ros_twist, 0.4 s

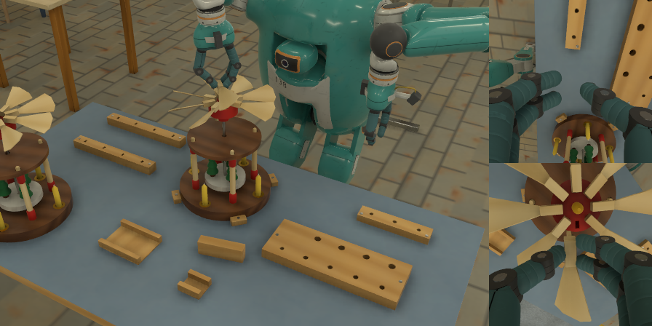R 483 -27 1109, -5 6 -100, -76 64 8, 8, tips 0 -13 145, 12 13 146, -12 12 146. L 369 315 1020, -9 -2 -100, 99 10 -9, 18, tips 0 18 145, 12 -17 146, -12 -16 146. Base. Camera 1414 628 1709, -68 -43 -59, -53 85 0

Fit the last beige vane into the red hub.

right_twist: {linear: {x: -0.019, y: 0.035, z: -0.064}, angular: {x: -0.01, y: 0.00, z: 0.04}}
right_gripper: {position: 0.000}
right_thumb: {thumb_x: 0.000, thumb_y: 0.000, thumb_z: 0.000}
right_index: {index_x: 0.000, index_y: 0.000, index_z: 0.000}
right_middle: {middle_x: 0.000, middle_y: 0.000, middle_z: 0.000}
left_twist: {linear: {x: 0.000, y: 0.000, z: 0.000}, angular: {x: 0.00, y: 0.00, z: 0.00}}
left_gripper: {position: 0.018}
left_thumb: {thumb_x: 0.000, thumb_y: 0.000, thumb_z: 0.000}
left_index: {index_x: 0.000, index_y: 0.000, index_z: 0.000}
left_middle: {middle_x: 0.000, middle_y: 0.000, middle_z: 0.000}
cmd_vel: {linear: {x: 0.000, y: 0.000}, angular: {z: 0.000}}
